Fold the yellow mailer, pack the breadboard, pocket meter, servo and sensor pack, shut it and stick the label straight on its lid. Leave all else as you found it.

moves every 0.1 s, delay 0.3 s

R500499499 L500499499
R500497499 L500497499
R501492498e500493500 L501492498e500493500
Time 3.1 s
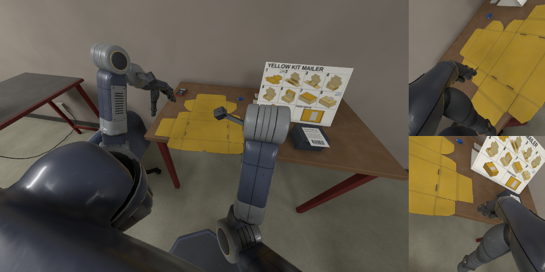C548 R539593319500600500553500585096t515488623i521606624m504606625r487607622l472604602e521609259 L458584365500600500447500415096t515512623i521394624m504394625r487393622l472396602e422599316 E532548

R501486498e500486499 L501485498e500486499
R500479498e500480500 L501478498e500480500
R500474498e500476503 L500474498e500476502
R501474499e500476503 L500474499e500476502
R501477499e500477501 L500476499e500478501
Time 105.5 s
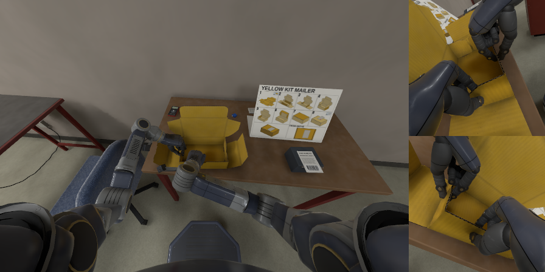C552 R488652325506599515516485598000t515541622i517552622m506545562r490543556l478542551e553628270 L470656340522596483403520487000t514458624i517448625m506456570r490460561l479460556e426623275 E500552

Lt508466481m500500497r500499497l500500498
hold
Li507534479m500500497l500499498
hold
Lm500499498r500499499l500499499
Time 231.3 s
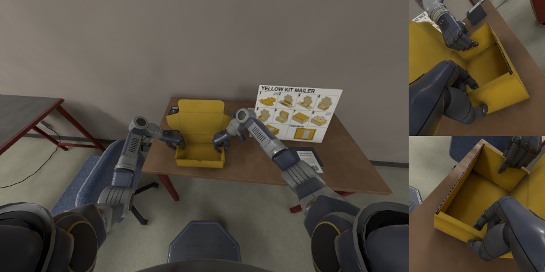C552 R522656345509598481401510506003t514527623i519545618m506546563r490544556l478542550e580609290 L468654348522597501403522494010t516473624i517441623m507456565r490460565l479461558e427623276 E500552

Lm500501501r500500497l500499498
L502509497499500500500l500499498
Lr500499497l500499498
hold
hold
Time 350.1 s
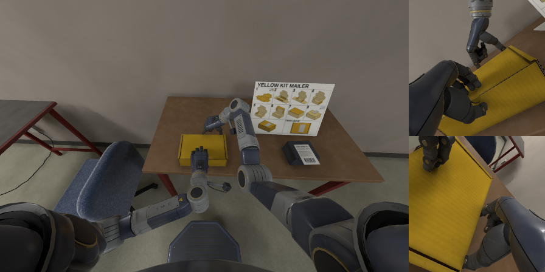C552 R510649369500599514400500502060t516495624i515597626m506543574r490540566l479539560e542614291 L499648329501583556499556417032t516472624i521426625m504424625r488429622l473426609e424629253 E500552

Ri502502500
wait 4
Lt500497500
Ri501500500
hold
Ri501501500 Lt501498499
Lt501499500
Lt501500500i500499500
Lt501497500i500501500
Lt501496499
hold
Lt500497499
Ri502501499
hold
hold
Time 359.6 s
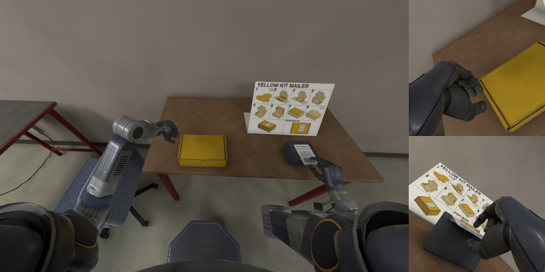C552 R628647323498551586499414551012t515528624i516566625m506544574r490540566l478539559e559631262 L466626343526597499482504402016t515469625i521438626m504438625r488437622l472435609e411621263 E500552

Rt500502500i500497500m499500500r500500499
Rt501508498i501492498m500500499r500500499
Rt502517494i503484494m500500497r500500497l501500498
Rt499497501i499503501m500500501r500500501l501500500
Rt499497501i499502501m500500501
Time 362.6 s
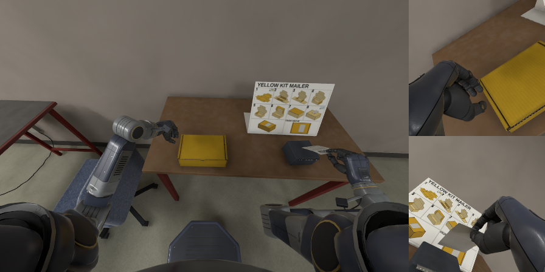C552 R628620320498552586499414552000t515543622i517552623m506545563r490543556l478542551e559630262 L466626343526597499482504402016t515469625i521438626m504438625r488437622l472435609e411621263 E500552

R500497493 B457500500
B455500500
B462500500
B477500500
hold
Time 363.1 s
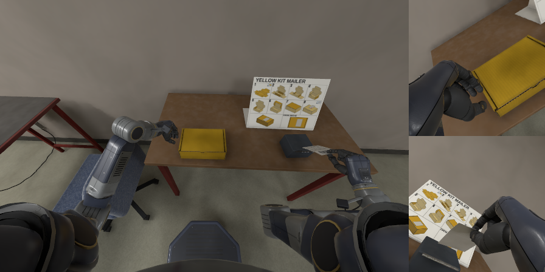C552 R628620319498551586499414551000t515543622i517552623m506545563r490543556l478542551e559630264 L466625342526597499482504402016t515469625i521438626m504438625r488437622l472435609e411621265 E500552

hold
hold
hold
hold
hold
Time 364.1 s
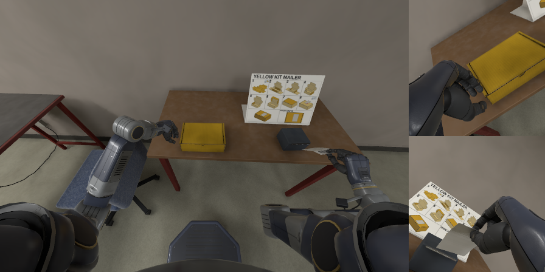C552 R628620320498551586499414551000t515543622i517552623m506545563r490543556l478542551e559630263 L466626343526597499482504402016t515469625i521438626m504438625r488437622l472435609e411621264 E500552

R459498515
R451497518500501501500
R451496518501501501500
R452497518501501501500
R452499518501502502500
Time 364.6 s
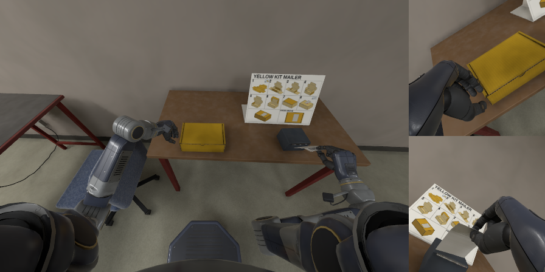C552 R617620325498552585500415552000t515543622i517552623m506545563r490543556l478542551e551633253 L466626343526597499482504402016t515469625i521438626m504438625r488437622l472435609e411621263 E500552

R452499518
R452499518500502502500
R452498518
R452499517501501501500
R452499517501501502500
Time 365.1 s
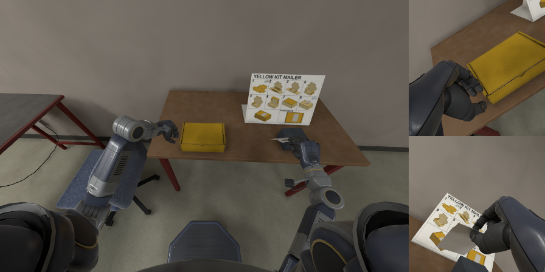C552 R590619336499552586504414552000t515543622i517552623m506545563r490543556l478542551e549631218 L466626343526597499482504402016t515469625i521438626m504438625r488437622l472435609e411621264 E500552

R453499516500502502500
R452498516
R452499516500501501500 L502500502
R452500516500501502500 L509502515500500498500
R451500516 L517505529500500496500
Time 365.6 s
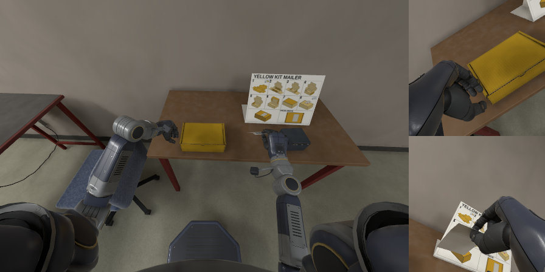C552 R564619345499552586508415551000t515543622i517552623m506545563r490543556l478542551e553629212 L466626343526597499482504402016t515469625i521438626m504438625r488437622l472435609e412621263 E500552

R451500515500501501500 L521506536500501496500
R452500515500502501500 L521506537501501496500
R452500515500501502500 L521505536501500495500
R451500514500501502500 L521505535501500495500
R451500514 L519504531501500496500e508487524
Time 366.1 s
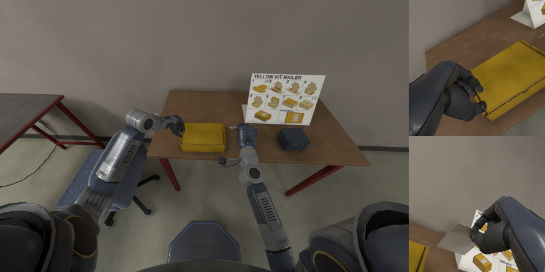C552 R537619354500552586511415551000t515543622i517552623m506545563r490543556l478542551e557632222 L473628356530595498481504402016t515469625i521438626m504438625r488437622l472435609e413618272 E500552

R452501514500501501500 L515504525501500497500
R457500513500501502500 L508502514
R465499510
R480499505
R493499501500500500500
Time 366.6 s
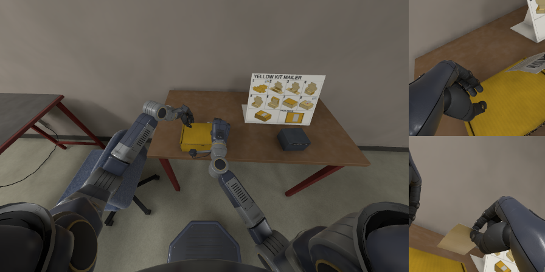C552 R511620363500552586514415551000t515543622i517552623m506545563r490543556l478542551e553634241 L483631372537593498481506402016t515469625i521438626m504438625r488437622l472435609e417612285 E500552

R500499499
hold
Rt506526486
hold
R502500499 L501499499
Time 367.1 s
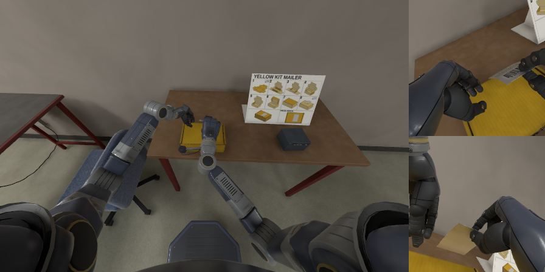C552 R503619365501552586515415551000t515543622i517552623m506545563r490543556l478542551e549633249 L483631373537593499481507402016t515469625i521438626m504438625r488437622l472435609e418611285 E500552

hold
hold
R501499499
hold
hold
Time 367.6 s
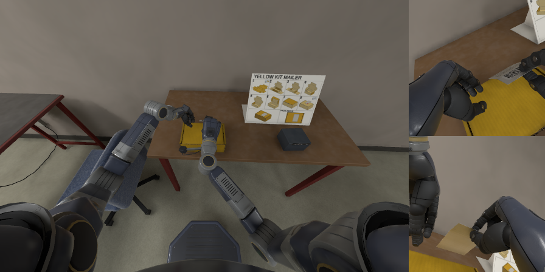C552 R504620365500552586515415551000t516543622i517552623m506545563r490543556l478542551e549633249 L483631373537593499481507402016t515469625i521438626m504438625r488437622l472435609e418611285 E500552

R501510499
R501519499501501500500
R501522498
R501519496
R501516493
R500514490
R500514489
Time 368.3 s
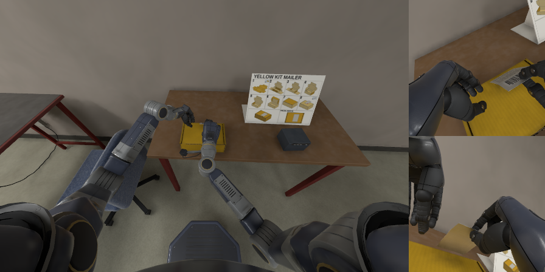C552 R504626365501551586516415550000t516543622i517552623m506545563r490543556l478542551e550634248 L483631373537593499481507402016t515469625i521438626m504438625r488437622l472435609e418611285 E500552

R500513490 L503501499500501501500
R500514491499500500500 L514507502501504506500
R500515493497500500500 L524511504503506510500
R501513495496500500500 L519508502502505507500
R501511497496500500500
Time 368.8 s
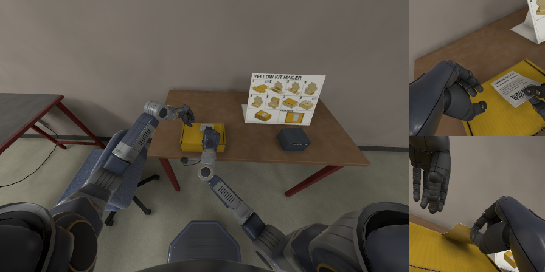C552 R504634361501551586516415550000t516543622i517552623m506545563r490543556l478542551e552634244 L483631373537593499480506402016t515469625i521438626m504438625r488437622l472435609e418611286 E500552

R500510498496500500500
R500508498496500500500
R500504498497500501500
hold
hold
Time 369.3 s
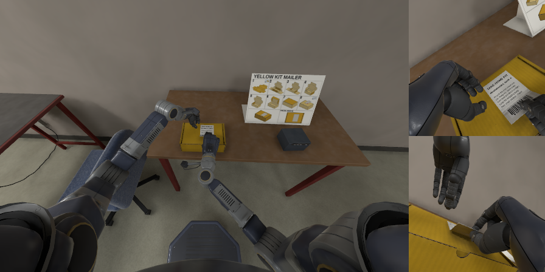C552 R504642358501556583516418555000t516543622i517552623m506545563r490543556l478542551e552634243 L490634374528596499473506404016t515469625i521438626m504438625r488437622l472435609e421609290 E500552

hold
L517506500501504507500
Rt506526486i506471482 L532512500502508513500
L534518499502507513500
L525521498502504509500
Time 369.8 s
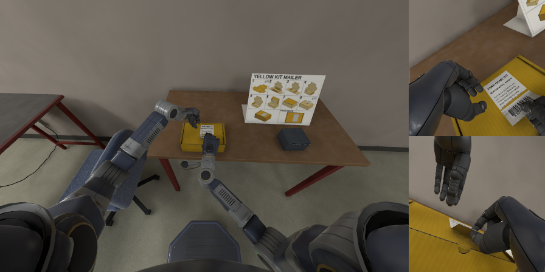C552 R504643358501558581516420558000t516543622i517552623m506545563r490543556l478542551e552634243 L490635374527596499473506404016t515469625i521438626m504438625r488437622l472435609e421609290 E500552

L513517496e508499503
Rt505520491i505478488 L504510496501501501500e501501500
R500499500t501507498i501492497 L500505497
R500497500t500499500i500501500 Lm500499501
R501496499t500498500i500502500
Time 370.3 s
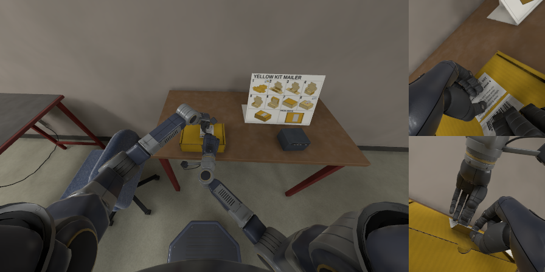C552 R503643358501558581516420558000t516543622i517552623m506545563r490543556l478542551e552634243 L502644374511599500464504407016t515469625i521438626m504438625r488437622l472435609e430606296 E500552

R501495497t501498499i500503500
R500495492t500497499i499504500
R499496486t499493500i499506501m500499505r500498504l501498503
R500496483t499492501i499507502m500499504l500499503
R503494483t499493501i499506502m500499507r500498506l500498505 Lm500497501
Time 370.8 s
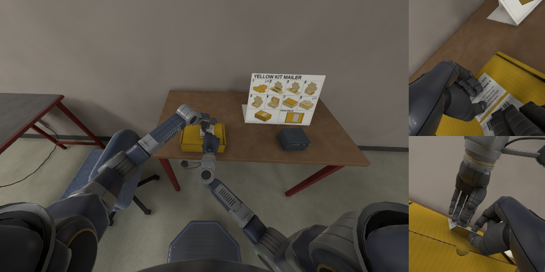C552 R504642358501559581516420558000t516537623i517554623m506545563r490543556l478542551e552634243 L502643373511599500463504407016t515469625i521438626m504439625r488437622l472435609e430606296 E500552

R517489481i499504501m500500504 Lt498496499
R533482479t498498500m500501504r500500504 Lt497495499
R543478478t496500500m500500502r500500502l500500502
R546477479t495503499m500500502r500500502 Lt496496499m500498501
R545477480t494506499m500500502r500500502l501500502 Lt494497499m500501500
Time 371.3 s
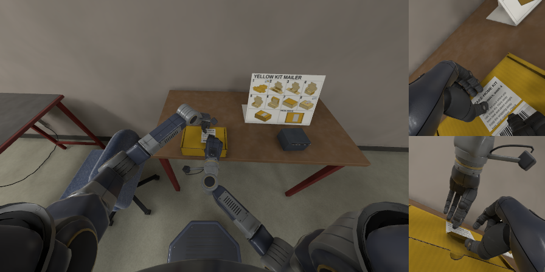C552 R509639350501559581516420558013t518525625i515563625m506544570r490541562l478539556e556634236 L503643373511599500463504407018t518471625i521438626m504438625r488437622l472435609e430606296 E500552

R539481483t496506499m500500502 Lt496501500
R523488490t498505499r500499501 Lt500502501
R509495496l500500501 Lt501503501
Rt500503499 Lt502502501
Lt501501500
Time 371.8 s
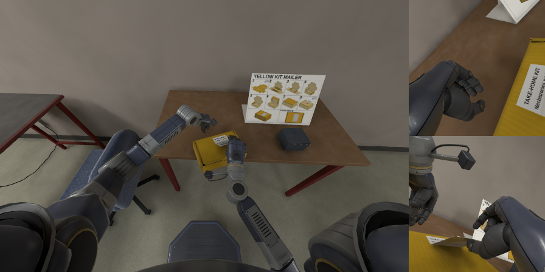C552 R530629340501559581516420558011t513528625i515564625m507544573r490541565l479539559e562629216 L502645373510599500463504407014t513466624i521438626m504437626r488437622l472435609e430606296 E500552

hold
Rt501500500
R499499498
hold
Rt501499501
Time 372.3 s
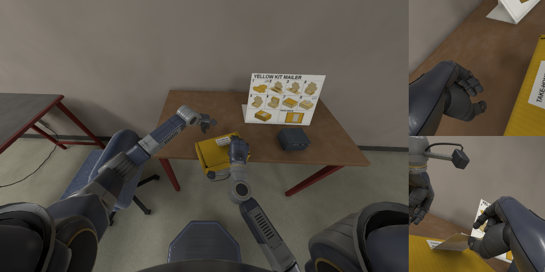C552 R531628340501559581516420558007t513531624i515564625m507544574r490540566l479539560e563628214 L502645373511599500463504407016t515469624i521438626m504437626r488437622l472435609e430607296 E500552

R499500499
Rt502499501
hold
Rt502499500
hold
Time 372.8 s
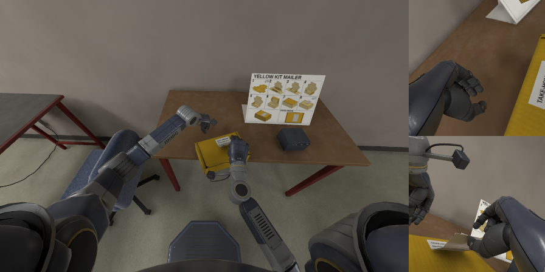C552 R530628340501559581516420558008t514530624i515564625m507544574r490540566l479539560e563628214 L502645373511599500463504407016t515469624i521438626m504437626r488437622l472435609e430607296 E500552

hold
hold
L500490498500508501500t500504500i500496500m500496500r500497500l500496500
L501482495501516502500r500496500
L501484490501519502500t500506500i500494500m500494500r500494500l500494500
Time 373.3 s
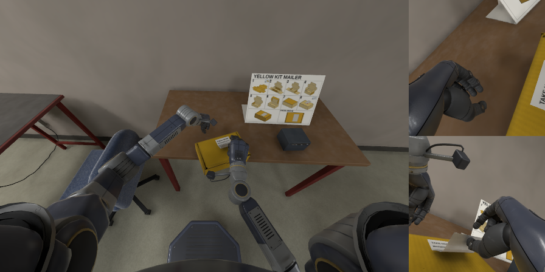C552 R530628340501559581516420558009t515529624i515564625m507544574r490540566l479539560e563628214 L502645373511599500463504407016t515469624i521438626m504437626r488437622l472435609e430607296 E500552

L501490483501519502500t500503500i500497500m500497500r500497500l500497500
L502494479501519502500t500507500i500493500m500494500r500493500l500493500
L502496477501519502500t500503500i500497500m500497500r500497500l500497500
L503497476501519502500t500508500i500493500m500493500r500493500l500493500
L503498476501519502500t500503500i500498500m500497500r500498500l500498500e492498498
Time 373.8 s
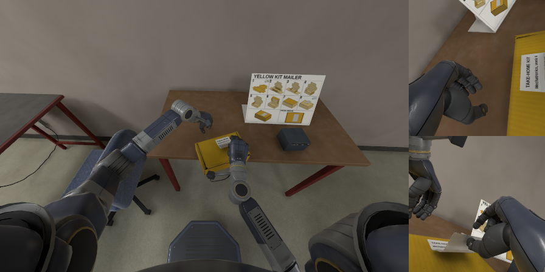C552 R530628340501559581516420558009t515529624i515564625m507544574r490540566l479539560e563628214 L503639368507600499437503422028t515475624i521431626m504431626r488431622l472429609e427604297 E500552

L503498475501519503500t500508500i500492500m500492500r500492500l500492500
L502498476501519502500t500503500i500498500m500498500r500497500l500498500
L502503477500517502500t501508500i500493500m500493500r500493500l501494500
Rt500499500 L503509480500513502500r500495500l500495500
L502514487500508501500t500504500
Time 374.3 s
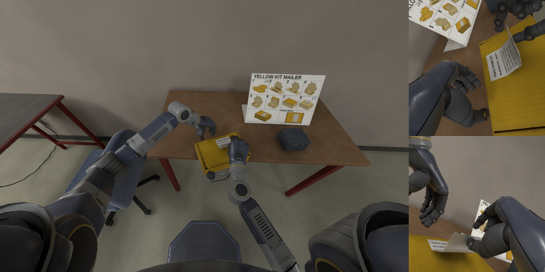C552 R530628340501559581516420558009t515529624i515564625m507544574r490540566l479539560e563629214 L504637355502600500414502450047t514484624i521422626m504422626r488422622l472419610e422604295 E500552

L501515495
L500512499
L500510498
hold
Rt502502499
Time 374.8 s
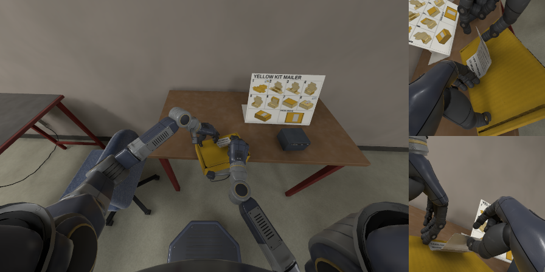C552 R530628340501559581516420558010t514529624i515564625m507544574r490540566l479539560e563629214 L505643349500600500406500465058t515490624i521417626m504417626r488416622l472414610e422607293 E500552

L499506499
Rt502503499 Lt501499500
R499500500 L499506500m500499500
R497503505t501503500 L498506504i500499499
R495506510 L497506509500501500500m500498501
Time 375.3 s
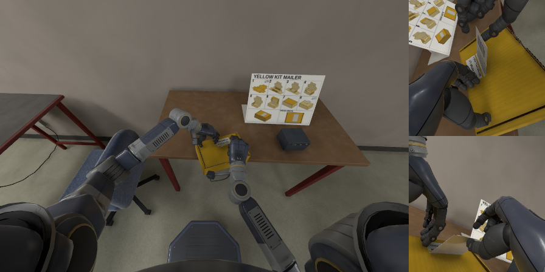C552 R530628340501559581516420558011t515528624i515564625m507544574r490540566l479539560e563629215 L505644349501600500406501465058t515490624i521417626m504417625r488416622l472414610e422607293 E500552

R494507514 L496506514500502500500
R494505515 L497506515500503500500t499498500
R495503513 L497506515
R497501510t501499500 L496506514500502500500t494495500m500497501
R499500506 Lt496496501i500500501
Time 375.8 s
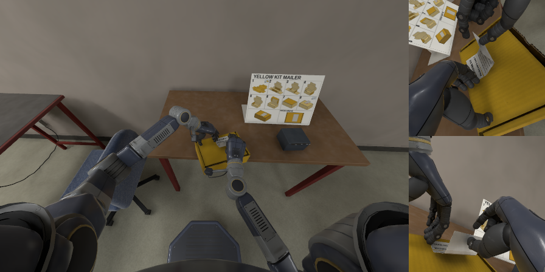C552 R529631346501558581516420557007t515531624i515564625m507544574r490540566l479539560e561630219 L504644353500600500405500467060t519492624i521416625m504418625r488416622l472414610e423606295 E500552

Rt500499501 Lm499497502
Rt500499501 L499506501t496496500
Rt500499500 Lt497498500m499499501
Rt500499500 Lt499493499i500503499m500501500
Lt500486499i500507500m500503500
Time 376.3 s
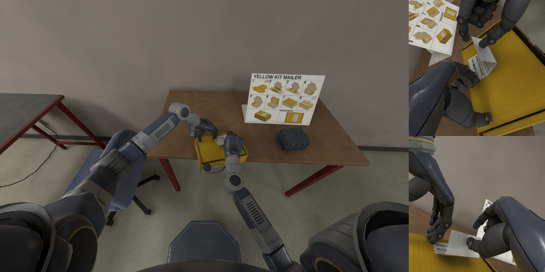C552 R527631349501558581516420558009t516530625i515564625m507544574r490540566l479539560e559632224 L504644357501600500405501470059t516490625i521416626m504417625r488416622l472414610e425604297 E500552

R501500501 Lt500483498i500508499m500504499
Rt499500500 Lt500487499i500504500m499503500
Lt499494499i500499500m499501500
R501500500 Lt499498500i500496500m500499501
Lt499500500m500498501
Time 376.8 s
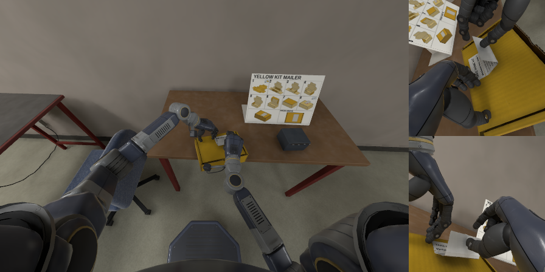C552 R527631349501559581516420558010t516529625i515564625m507544574r490540566l479539560e559632224 L504644357500600500405500470049t517485624i521424625m505419624r488416622l472414610e425603298 E500552

Lt499501501i500495501
R501502497497500499500t498501499 Lt499502501
R501506492492500498500t500501500 Li500498500
R500509490489500498500 Lt498502500
R500510490488499497500 Lt498502500i500498500
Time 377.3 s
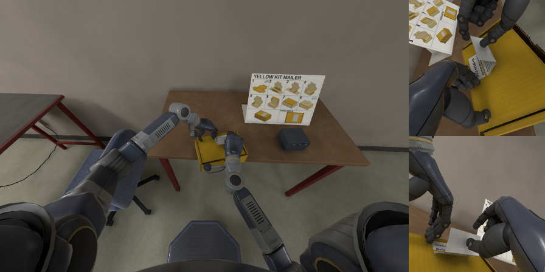C552 R528631349501559581516420558010t515529625i515564625m507544574r490540566l479539560e559632223 L504644357500600500405500470050t517485624i521420625m504420625r488416622l472414610e425603298 E500552

R500510492488499497500 Lt499502500m500497501
R500510494489499498500 Lt499502500i500499500
R500510496490500498500
R501509496490500498500
R501507498488499498500 Lt499503500
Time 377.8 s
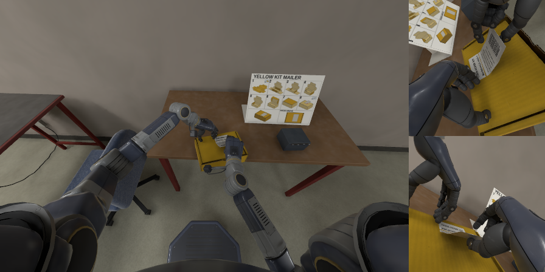C552 R528637344503574567513433573009t515530625i515564625m507544574r490540566l479539560e560631222 L504644357500600500405500470052t516486624i521418625m504420625r488416622l472414610e425603298 E500552

R501504500485499497500
R500501502483499496500
R498501502481499496500
R498502503481499496500
R499502503482499496500
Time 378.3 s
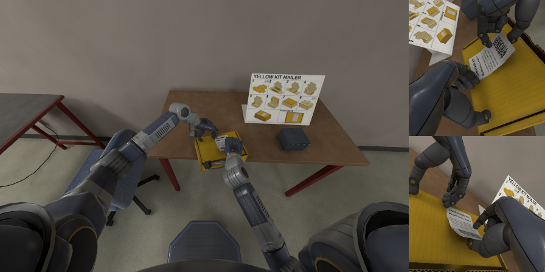C552 R529641343506587548509451587009t515530625i515564625m507544574r490540566l479539560e558632227 L504644357500600500405500470053t516486624i521417625m504420625r488416622l472414610e425603297 E500552

R500501502486499497500
R500499500493500499500
hold
R500499500500500500500
R500500500
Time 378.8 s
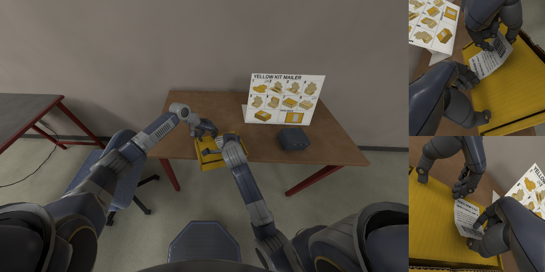C552 R528642343512597520505479598009t515530625i515564625m507544574r490540566l479539560e552634243 L504644357500600500405501470053t517486624i521417625m504420625r488416622l472414610e425603297 E500552

R500500498t500497500i500503500
R500500495
R500499493t500495500i500505500
R500499492
R499500494
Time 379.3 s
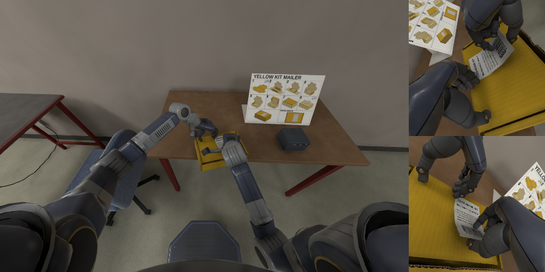C552 R528642342512597520505480598011t515528625i515565625m507544574r490540566l479539560e551634244 L504644357500600500405501470053t516486624i521417625m504420625r488416622l472414610e425603297 E500552

R499500497
R500500499
hold
hold
R500499496
